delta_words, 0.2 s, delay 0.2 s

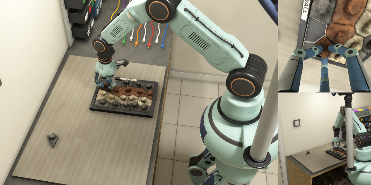R -138 1097 1067, -2 100 1, -29 0 -96, 19, tips 0 -14 147, 16 9 146, -17 10 146. Base. Camera 1145, 1 73 68, 100 -1 0

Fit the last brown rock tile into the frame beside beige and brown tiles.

R down 2 near 2 close 15t500512494i486491492m516491492 B500500500
